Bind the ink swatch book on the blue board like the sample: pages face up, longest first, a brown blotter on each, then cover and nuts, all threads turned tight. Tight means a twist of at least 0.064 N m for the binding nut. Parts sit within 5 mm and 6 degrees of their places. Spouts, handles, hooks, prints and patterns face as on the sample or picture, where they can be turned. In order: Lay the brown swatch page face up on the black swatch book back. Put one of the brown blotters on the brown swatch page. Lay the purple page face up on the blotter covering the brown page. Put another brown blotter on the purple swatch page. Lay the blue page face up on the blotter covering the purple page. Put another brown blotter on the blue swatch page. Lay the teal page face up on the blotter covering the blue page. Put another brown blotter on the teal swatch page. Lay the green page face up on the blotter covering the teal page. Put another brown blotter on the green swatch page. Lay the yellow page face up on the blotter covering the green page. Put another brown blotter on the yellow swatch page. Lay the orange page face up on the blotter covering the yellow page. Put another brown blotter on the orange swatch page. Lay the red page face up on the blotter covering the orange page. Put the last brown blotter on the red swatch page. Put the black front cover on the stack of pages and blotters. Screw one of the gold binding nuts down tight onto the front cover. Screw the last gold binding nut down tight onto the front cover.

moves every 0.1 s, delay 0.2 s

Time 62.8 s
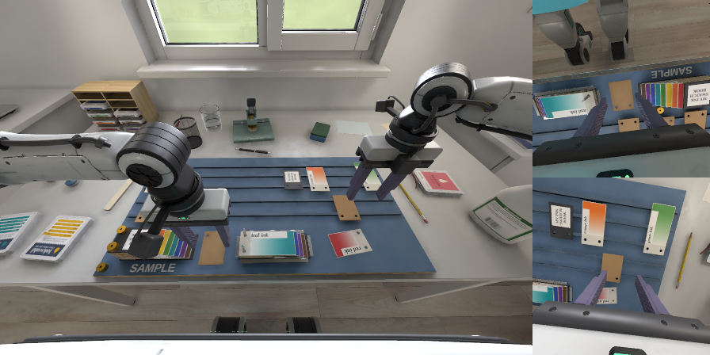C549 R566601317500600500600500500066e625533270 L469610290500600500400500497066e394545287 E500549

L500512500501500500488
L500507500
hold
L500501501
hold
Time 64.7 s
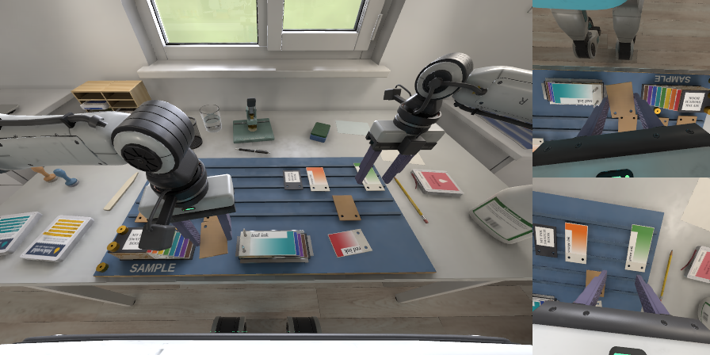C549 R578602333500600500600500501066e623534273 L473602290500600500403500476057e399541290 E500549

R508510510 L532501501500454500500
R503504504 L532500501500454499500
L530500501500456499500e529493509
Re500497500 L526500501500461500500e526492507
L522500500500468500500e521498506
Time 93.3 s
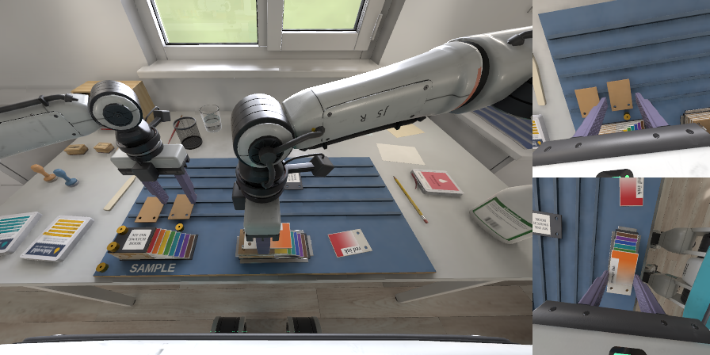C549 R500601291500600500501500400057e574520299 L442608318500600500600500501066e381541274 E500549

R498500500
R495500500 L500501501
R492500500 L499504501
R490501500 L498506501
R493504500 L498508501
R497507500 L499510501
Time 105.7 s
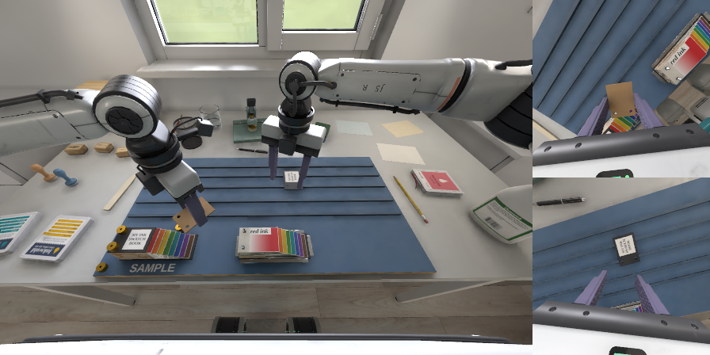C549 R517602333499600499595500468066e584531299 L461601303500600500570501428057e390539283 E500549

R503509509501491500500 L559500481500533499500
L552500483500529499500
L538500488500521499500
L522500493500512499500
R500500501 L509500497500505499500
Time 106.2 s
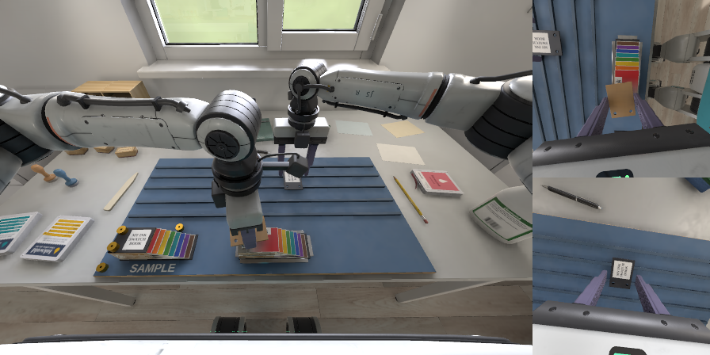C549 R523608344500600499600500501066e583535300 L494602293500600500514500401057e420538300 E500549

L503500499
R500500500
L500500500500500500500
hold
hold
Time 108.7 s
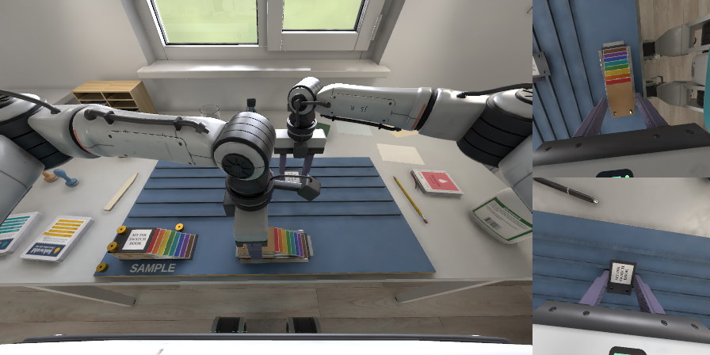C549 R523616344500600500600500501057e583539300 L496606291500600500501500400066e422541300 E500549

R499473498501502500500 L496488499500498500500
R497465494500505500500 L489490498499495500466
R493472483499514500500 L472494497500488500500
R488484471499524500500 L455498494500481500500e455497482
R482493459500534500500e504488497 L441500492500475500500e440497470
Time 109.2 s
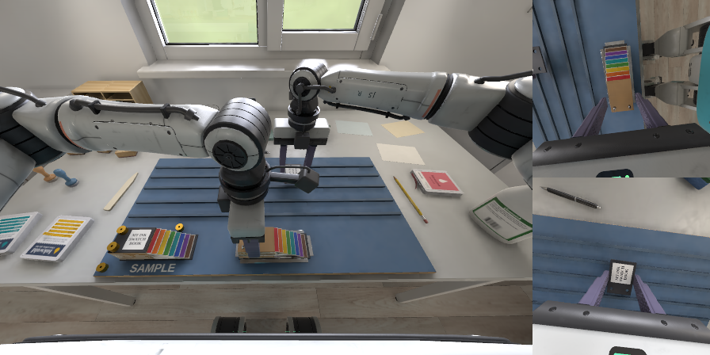C549 R522606343500600500600500497057e584534299 L494602290500600500505500400066e419539300 E500549

R479498451500542500500e500487498 L434500491499472501500
R477500447499546500500 L432500490499471501500
R477501446499546500500 L431500490499471501500
R477501446499546501500 L431501491499471501500
R478500447499545501500 L431501491499470501500
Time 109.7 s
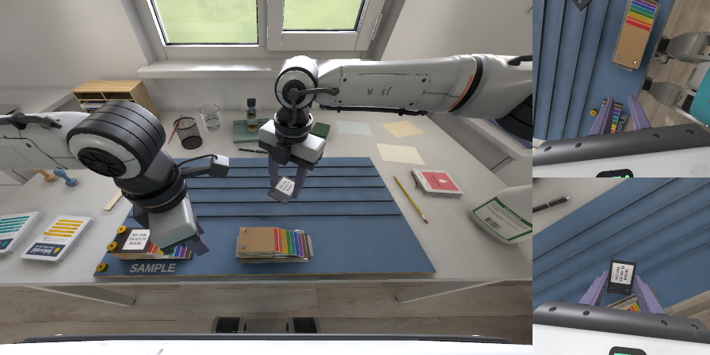C549 R513601320500600501577500436057e584527298 L463601286501600500550500413032e387538281 E500549

R480500454499540500500 L431500491500470501500
R484500463499532500500e481488501 L432500491500472502500
R490500476499521500500 L438500492499474502500
R495500489500511500500 L447500493499478501500
R498500496 L464500496500485501500
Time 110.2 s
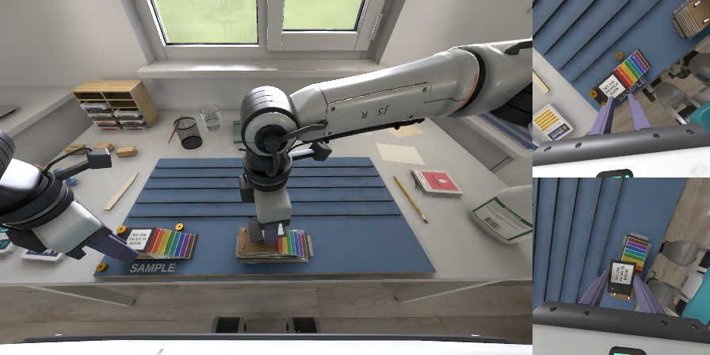C549 R502601294500600500511500401057e576522299 L425601281501600501588499453032e365541236 E500549

L481500498500493501500
L493500500500498501500
hold
hold
hold
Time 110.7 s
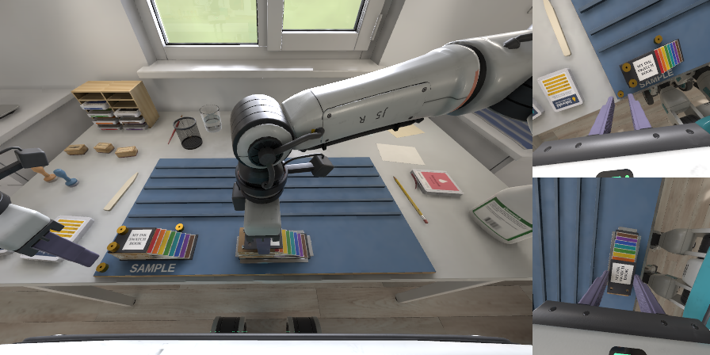C549 R500601291500600500502500400057e574521299 L409601279501600500597499475032e364541218 E500549

L500500500
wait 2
R497500500 L500502499
R494500500 L499505499
R491501500500501501500 L499512498
R490502500 L499519498
R493505500 L499524499e499502498
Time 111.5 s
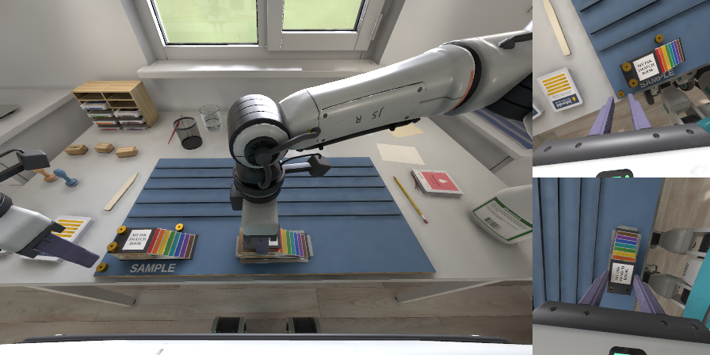C549 R499601291500600500502500400057e572521299 L409602278500600500597500475032e364541218 E500549

R498507500 L499526500e499503500
R500508500 L500522500
R500507500500500500510 L501516500500499500481
R500505500500500500509 L500509500
L500504500
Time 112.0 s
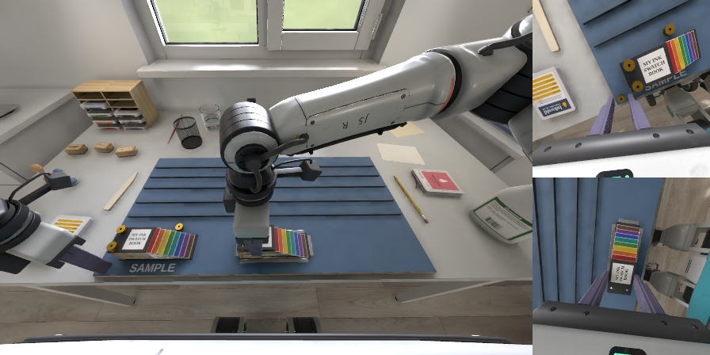C549 R496604291499600500501500400057e570522300 L408614278500600500597500475032e364541217 E500549

hold
hold
hold
hold
L500500500500500500495
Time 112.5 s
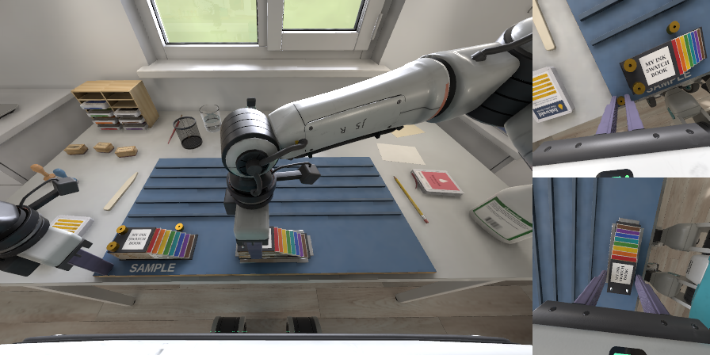C549 R496605291499600500501500400066e570523300 L408617278500600500597500476017e364541218 E500549

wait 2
R500495500 L500492500
R501491500 L500482500
R505491502 L500469500
R511493505 L501461501
R527495511 L509469503500495500500
R543498517 L520484505500489500500
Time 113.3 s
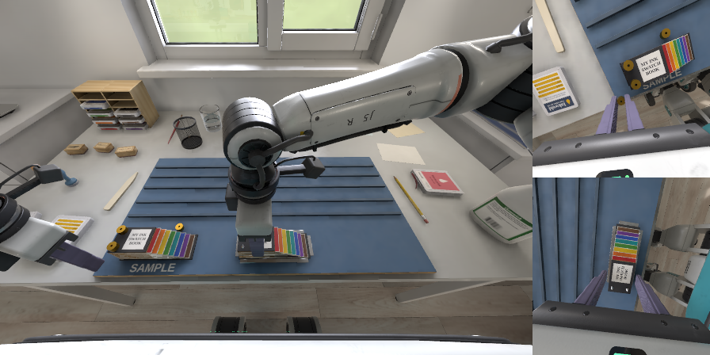C549 R498602291499600500501500400066e571522300 L408607278500600500597500476017e364541217 E500549

R556500521 L538494509499480500500
R562501523e559503477 L553499514499472500500
R564501524 L562500516500467500500e514496578
R563500524 L564500516500465499500e523493579
R564500524 L566500516500464499500e535492579
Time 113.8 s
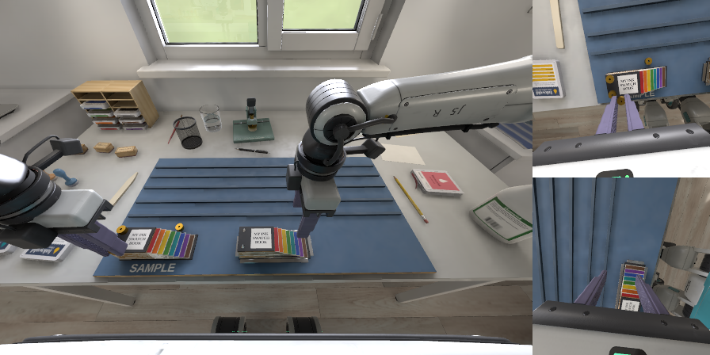C549 R525601302499600500501500400066e596523292 L427600283499600499599501510017e365541237 E500549

R564500525 L568501517500463499500
R559500523 L569500517501462499500
R550500519 L568500517501463498500
R534500513 L562500516501466498500
R517500507 L553500514500470499500
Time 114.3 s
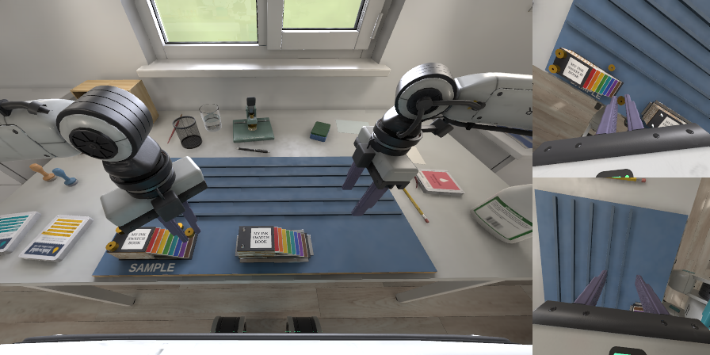C549 R559601314499600500501500400066e621528274 L464599292499600500570501571017e387536280 E500549

R506500503 L536500510501480499500
R502500501500500499500 L519500506501489498500
L507500503
hold
L500500501500500500500
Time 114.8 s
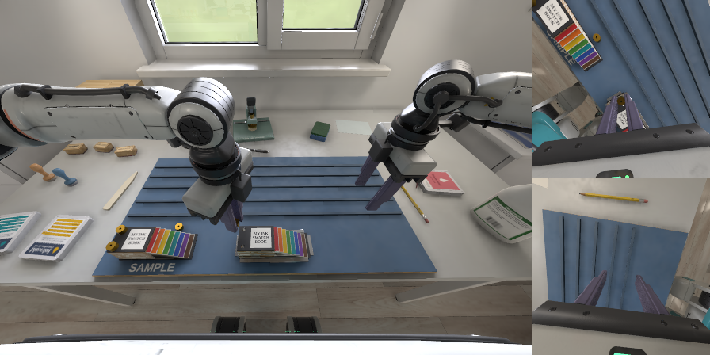C549 R566601317500600500501500400066e624530270 L484600297500600500538500593017e409535296 E500549

hold
hold
L502500499
L504500498
L508500497
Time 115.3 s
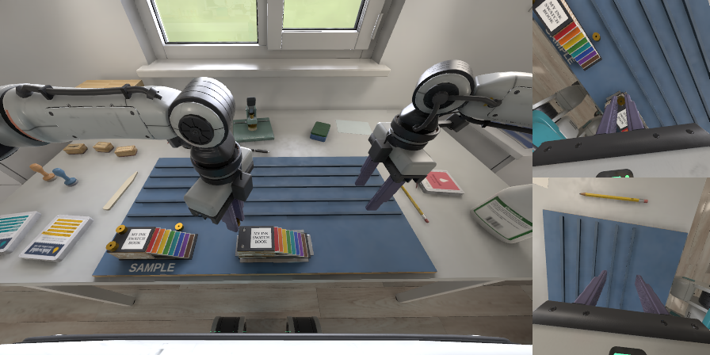C549 R566601317500600500501500400066e624529270 L484600297500600500538500593017e409535296 E500549

L510500496
L508501497
L504503499
L502505499
L500506500
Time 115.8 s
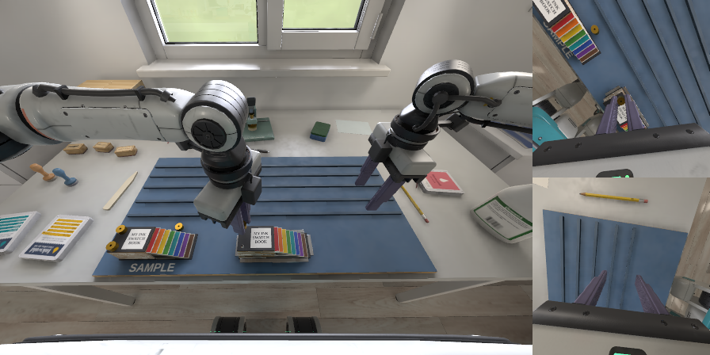C549 R566601317500600500501500400066e624529270 L488600296500600500538500593017e413535297 E500549

L500505500
L500505500
hold
R500500500 L500502500
hold
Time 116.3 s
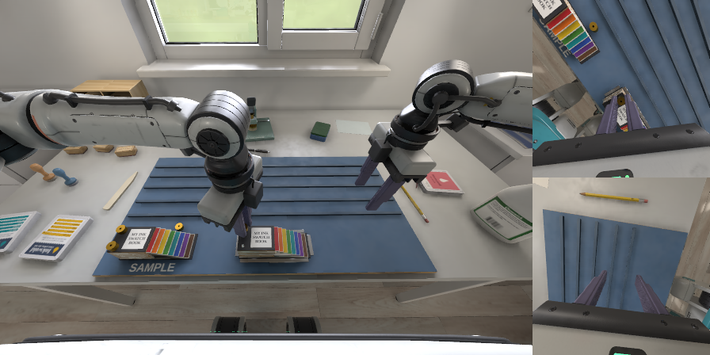C549 R566601317500600500501500400066e624529270 L489603296500600500538500593017e414536298 E500549

hold
hold
L500501500500511500500
L500501500500524500500
L500501500500539500500e499499500
L500501500500550500500
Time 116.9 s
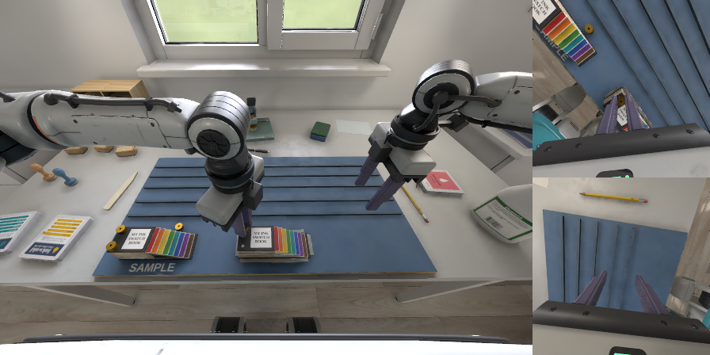C549 R566601317500600500501500400066e624529270 L489603296500600500548500588017e414537298 E500549

L500501500500554500500
L500501500500554500500
L500501500500554500500
L500501500500554500500
L500501500500554500500e500500500
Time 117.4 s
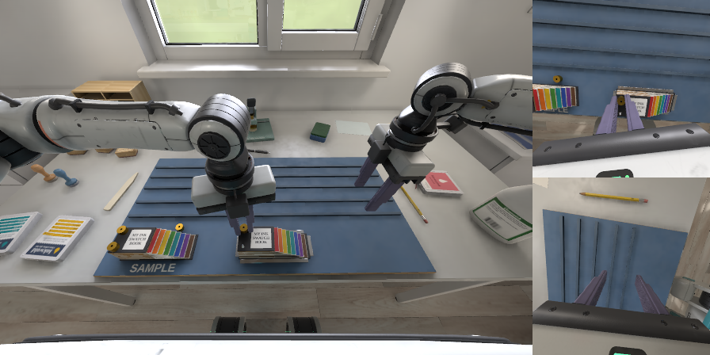C549 R566602317500600500501500400066e624530270 L489603295500600500599500512017e414538298 E500549

L500501500501555500500
L500501500501555500500
L500501500500554500500
L500501500500554500500
L500501500500555500500
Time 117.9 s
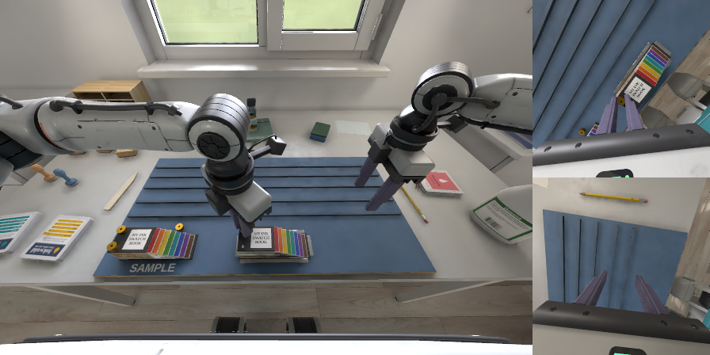C549 R566601317500600500501500400066e624530270 L489603295500600500561500421017e414539298 E500549

L499501500500555500500e501501500
L499501500500554500500
L500501500501554500500
L500501500501555500500
L500501500500555500500
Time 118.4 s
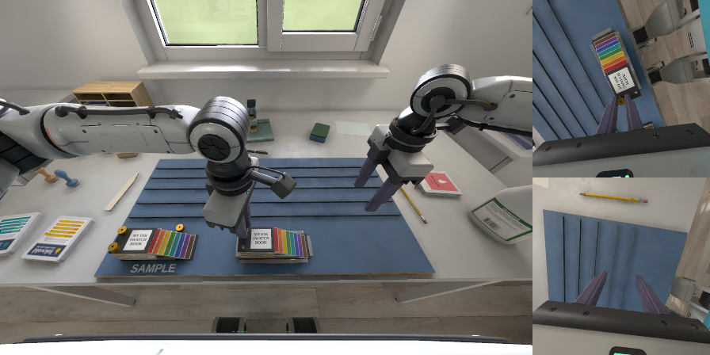C549 R566602317500600500501500400066e624530270 L489604296500600500464500407017e414541298 E500549

L500501500500554500500e499500500
L500501500501554500500
L500501500501555500500
L500501500500555500500
L500501500500554500500
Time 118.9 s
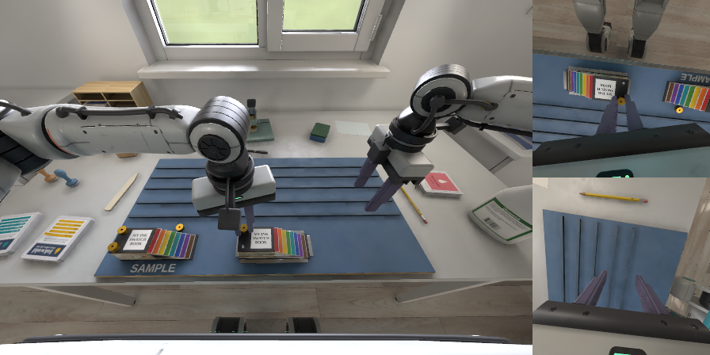C549 R566602317500600500501500400066e624530270 L489604295500600500401500483017e414542298 E500549

L500501500500554500500
L500501500500555500500e499500500
L500501500500555500500
L500501500500552500510
L500501500500543500507
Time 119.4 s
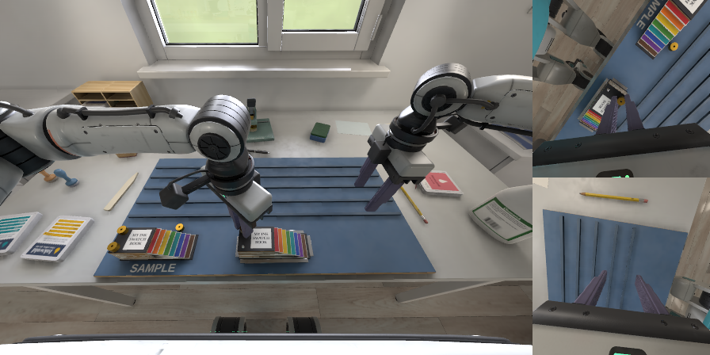C549 R566602317500600500501500400066e624530270 L489604296500600500436500577017e414542298 E500549

L500501500500531500500
L500501500500516500500
L500501500500505500500
hold
hold
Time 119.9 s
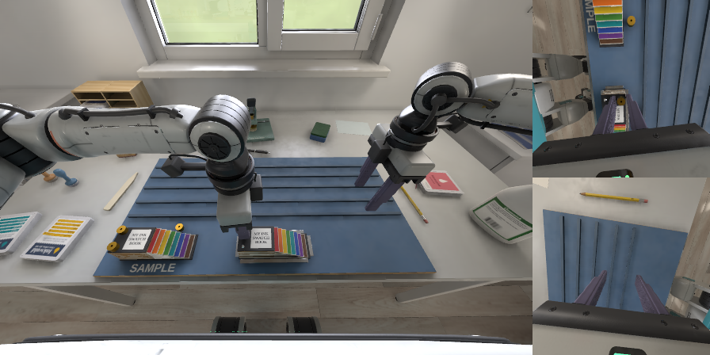C549 R566601317500600500501500400066e624530270 L489604295500600500489500599024e414543298 E500549

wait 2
L500500501500488500500
L500500501500475500500e499496500
L500499500500461500500
L499499499500450500500
L500499500500445500500
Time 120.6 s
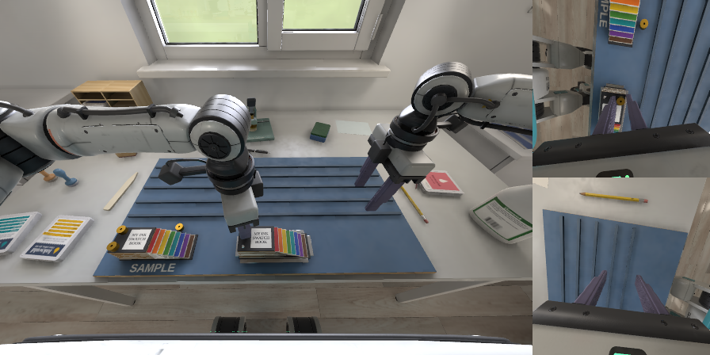C549 R566601317500600500501500400066e624530270 L489604296500600500464500593024e414542298 E500549

L500499500500444500500
L500499500500444500500e500497501
L500499500500445500500
L500500500500445500500
L500500500500444500500e501497500
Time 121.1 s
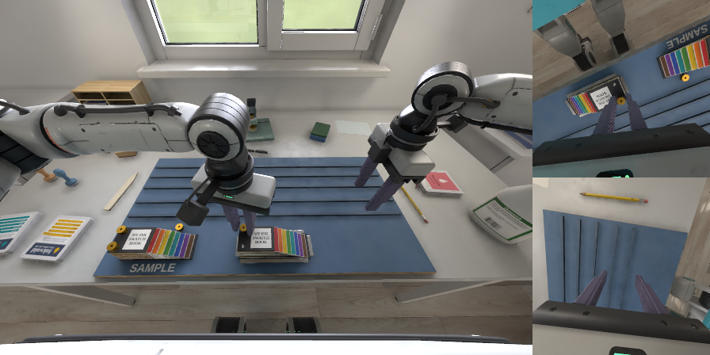C549 R566601317500600500501500400066e624530270 L489603296500600500401500516024e414542298 E500549

L500500500500444500500
L500500500500444500500
L500500500499444500500e500498500
L500500500500445500500
L500500500500445500500
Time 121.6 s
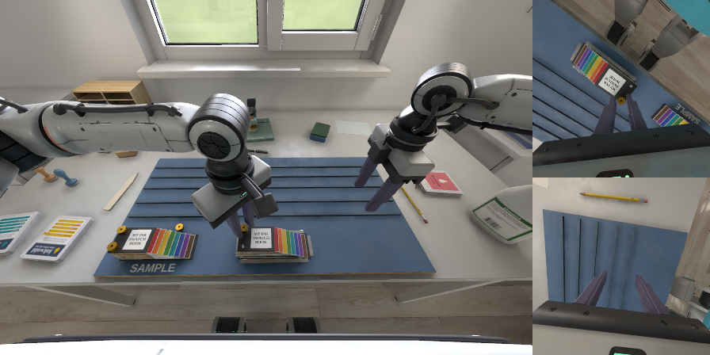C549 R566602317500600500501500400066e624530270 L488603296500600500438500422024e414541298 E500549

L500500499500444499500e498497499
L500500500500444500500
L500500500499444500500
L500500500500444500500
L500500500500444500500e500496500
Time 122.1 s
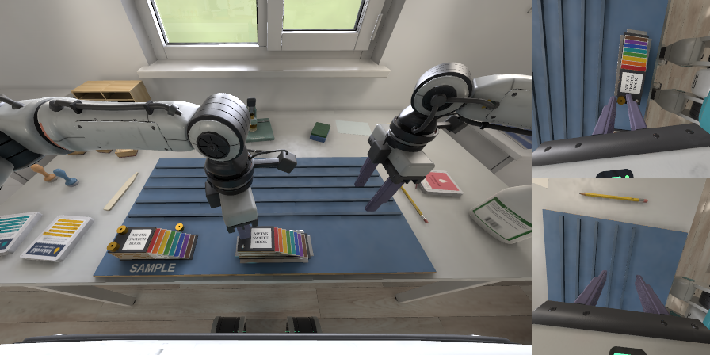C549 R566601317500600500501500400066e624530270 L489603295500600500537500407024e414539298 E500549

L500500500500445500500
L500500500500445500500
L500500500500444499500e498496499
L500500500500444499500
L500500500499444500500
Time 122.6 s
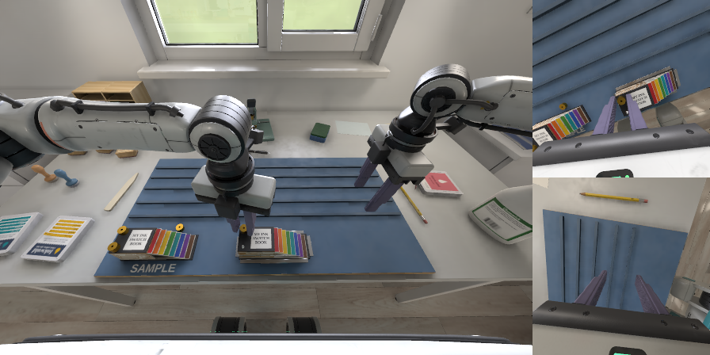C549 R566602317500600500501500400066e624530270 L489604295500600500599500487024e414539298 E500549

L500500500499446500489
L500500500500456500500
L500500500500469500500
L500500500500484500500
L500500500500495500500
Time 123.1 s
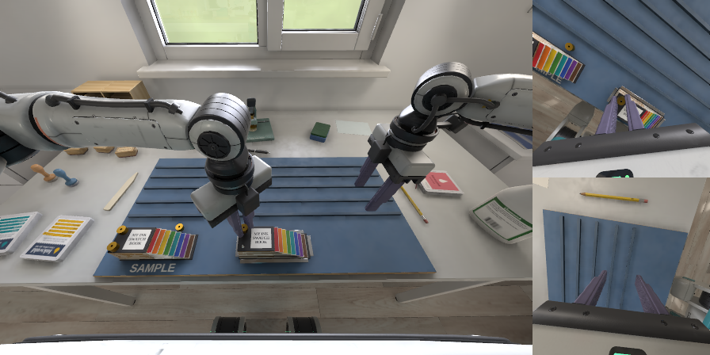C549 R566601317500600500501500400066e624530270 L489603296500600500569500572018e414537298 E500549

L500500500500499500494
hold
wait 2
L500500500500512500500e500497500
L500500500500526500500
L500501500500539500500
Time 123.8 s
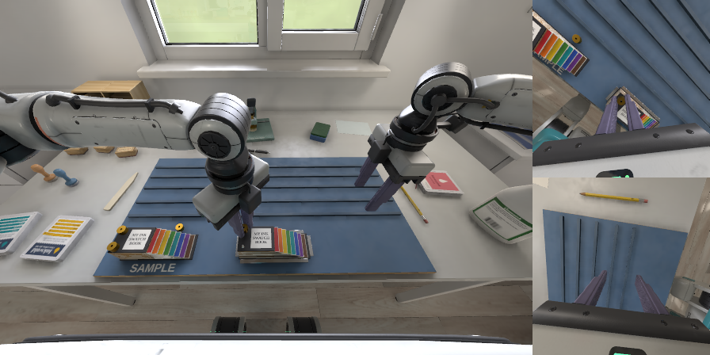C549 R566601317500600500501500400066e624530270 L489603296500600500562500578018e414537298 E500549

L500501500500550500500
L500501500500555500500
L500501500500555500500
L500501500500555500500
L500501500500556500500e501501500
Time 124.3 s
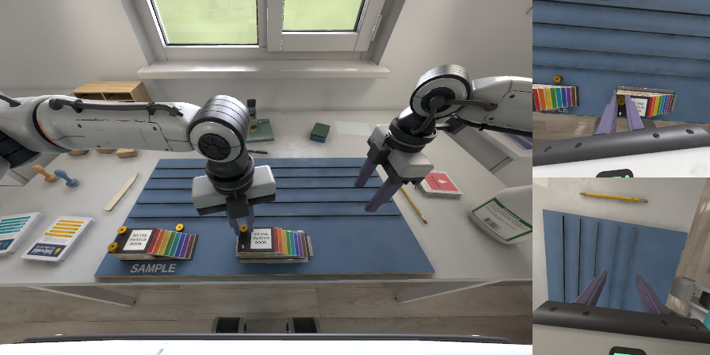C549 R566602317500600500501500400066e624530270 L489604296500600500599500512018e414538298 E500549

L500501500500556500500
L500501500500556500500
L500501500500556500500
L500501500501556500500e501499500
L499501500501556500500
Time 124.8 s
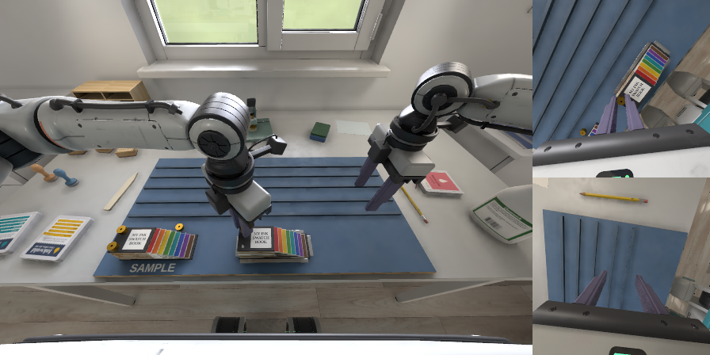C549 R566601317500600500501500400066e624530270 L489603296500600500560500420018e414539298 E500549

L499501500500555500500
L499501500500555500500
L500501500500556500500
L500501500501556500500
L500501500501556500500e501500500
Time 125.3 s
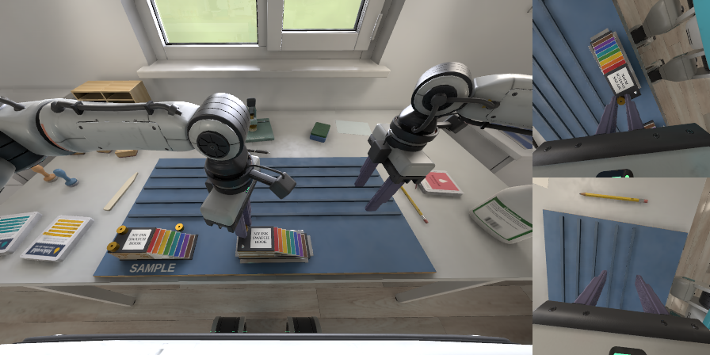C549 R566601317500600500501500400066e624530270 L489603295500600500460500408018e413540298 E500549

L500501501500556500500
L500501501500556500500
L500501501501555500500
L500501500501555500500
L500501501500556500500e500500501
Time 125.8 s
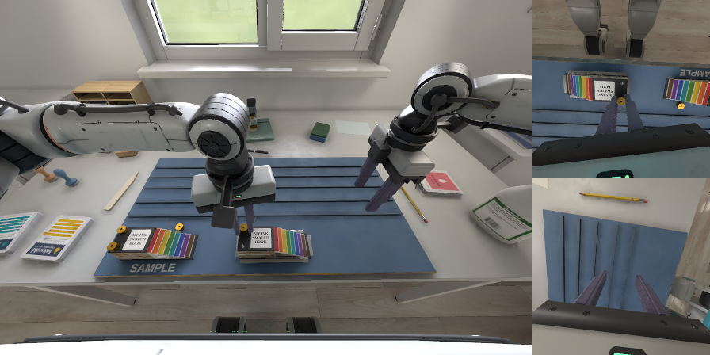C549 R566601317500600500501500400066e624530270 L489603295500600499400500491018e414541298 E500549

L500501501500556500500
L500501501501556500500
L500501500501554500510
L500501500500544500506
L500501500500531500500
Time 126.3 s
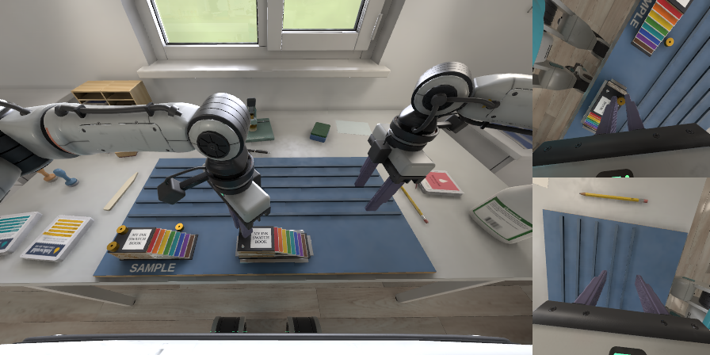C549 R566601317500600500501500400066e624530270 L488603296500600500443500582018e414542298 E500549

L500501500500517500500e500497500
hold
hold
hold
hold
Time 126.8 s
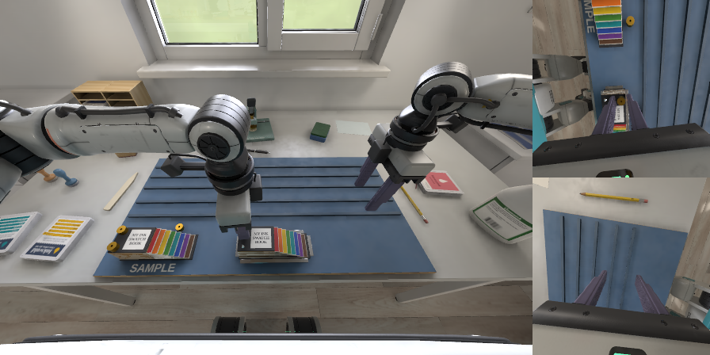C549 R566601317500600500501500400066e624530270 L488604295500600500489500599024e414542298 E500549

hold
L500500500500488500500
L500500500500475500500
L500500500500461500500
L500499500500450500500
L500499500500445500500
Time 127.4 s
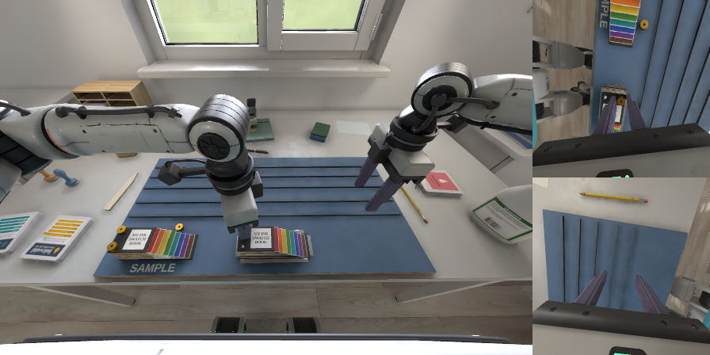C549 R566601317500600500501500400066e624530270 L488604295500600500464500593024e414542298 E500549

L500500500500444500500e500497501
L500500500500444500500
L500499500500445500500
L500500500500445500500
L500500500500444500500e500497500
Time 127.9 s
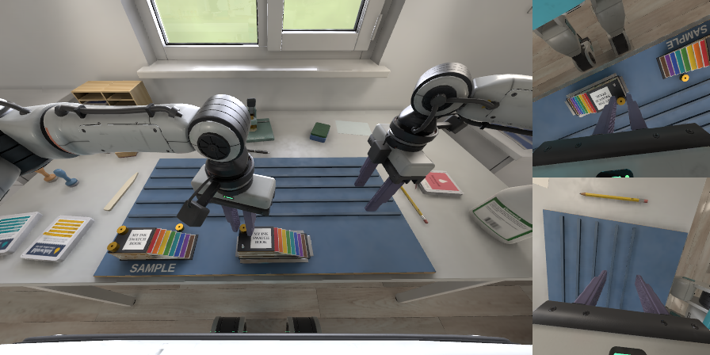C549 R566602317500600500501500400066e624530270 L488603295500600500401500516024e414542298 E500549

L500500500500444500500
L500500500500444500500
Re499500500 L500500500500444500500e499497500
L500500500500445500500
L500500500500445500500
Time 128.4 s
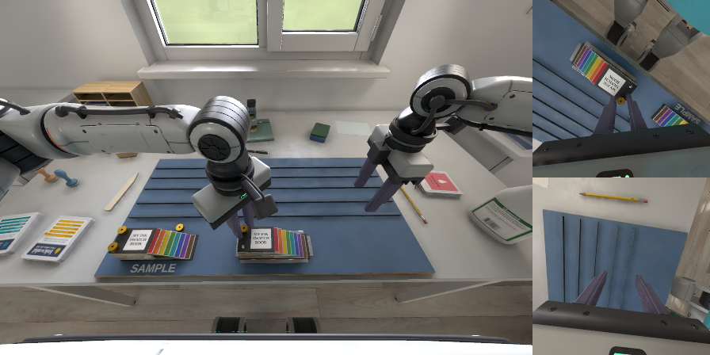C549 R566602317500600500501500400066e624530270 L488604295500600500438500422024e414541298 E500549

L500500501500444500500
L500500500500444500500e500496500
L500500500500444500500
L500500500500444499500
L500500500500445499500e498497499
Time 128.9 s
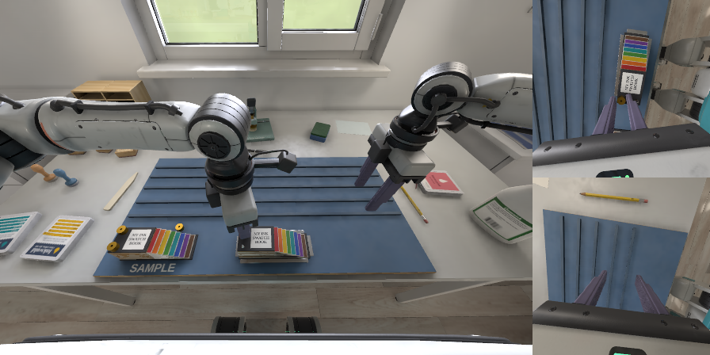C549 R566601317500600500501500400066e624529270 L488603295500600500537500407024e414539298 E500549

L500500500499445500500
L501500500499444500500
L500500500500444500500
L500500500500444500500e500495500
L500500500500444500500
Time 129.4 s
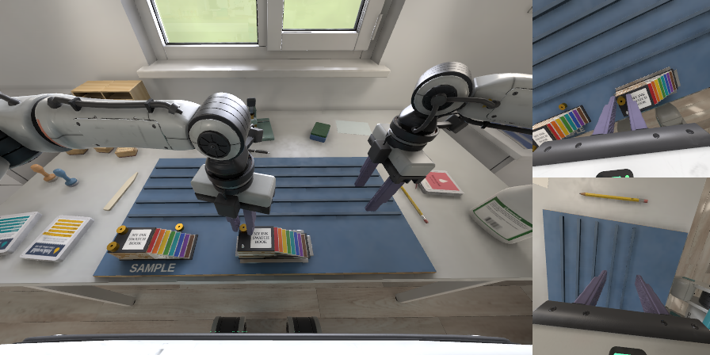C549 R566601317500600500501500400066e624529270 L489603296500600500599500487024e414538298 E500549

L500500500500447500490
L500500500500457499500
L500500500500468499500
L500500500500483500500
L500500500500495500500
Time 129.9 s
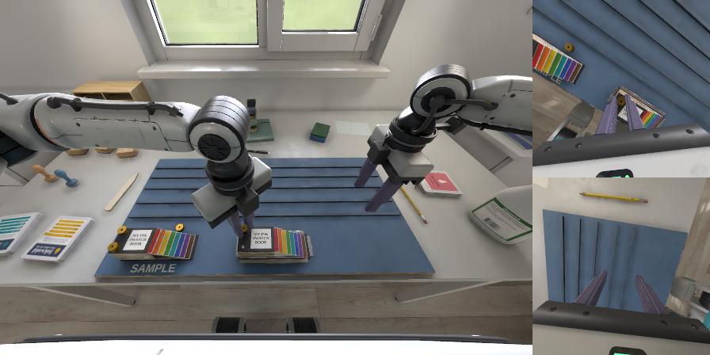C549 R566602317500600500501500400066e624529270 L488604296500600500570500572018e414537298 E500549

L500500500500499500494
hold
hold
hold
L500500500500512500500
L500500500500526500500e501499500
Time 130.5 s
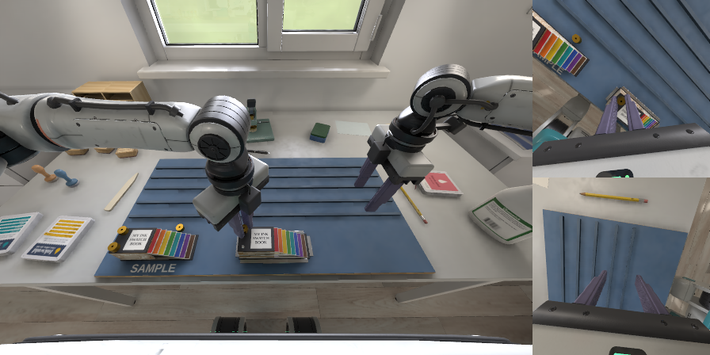C549 R566602317500600500501500400066e624529270 L488604296500600500562500578018e414537298 E500549

L500501500500540500500
L500501500500550500500
L500501500500554500500
L500501500500555500500
L500501500500556500500e501501500
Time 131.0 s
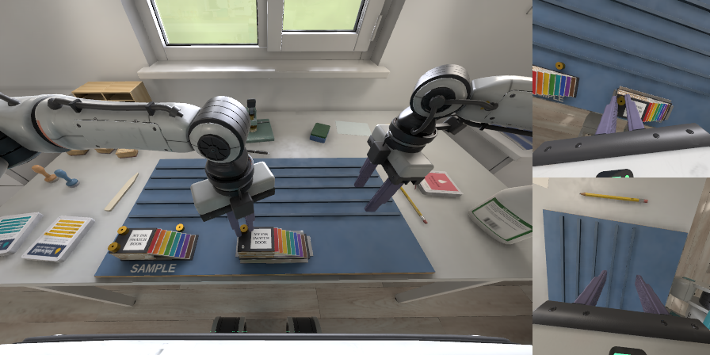C549 R566602317500600500501500400066e624529270 L489604296500600500594500533018e413538298 E500549

L500501500500556500500
L500501500501556500500
L500501500501556500500
L500501500500555500500
L500501500500555500500e501500500
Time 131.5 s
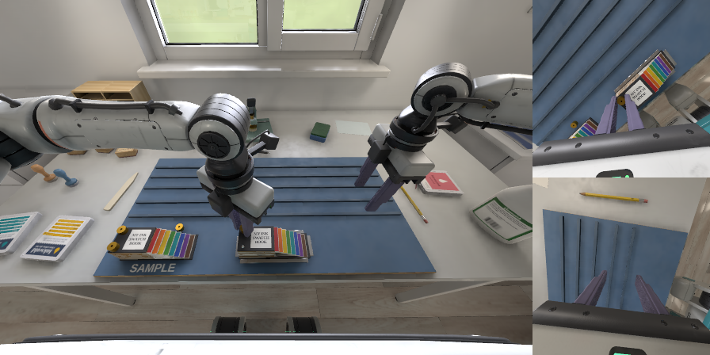C549 R566602317500600500501500400066e624529270 L489603296500600500575500434018e413539298 E500549

L499501500501556500500
L499501500501556500500
L499501500500556501500
L500501500500556501500
L500501500501555500500e501500500
